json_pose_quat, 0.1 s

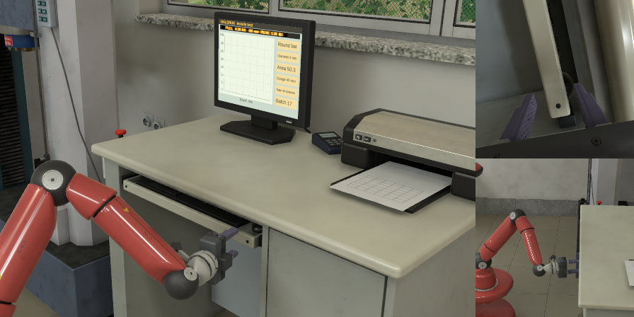R 665 -140 689, 97 25 -1, 1 0 100, 52. Camera -268 -1056 1355, 68 66 -32, 70 -71 2
{"arm": {"position": [0.665, -0.140, 0.689], "rotation": [0.429, 0.435, 0.561, 0.558], "gripper": 0.052}}

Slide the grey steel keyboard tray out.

{"arm": {"position": [0.685, -0.134, 0.688], "rotation": [0.430, 0.435, 0.561, 0.558]}}
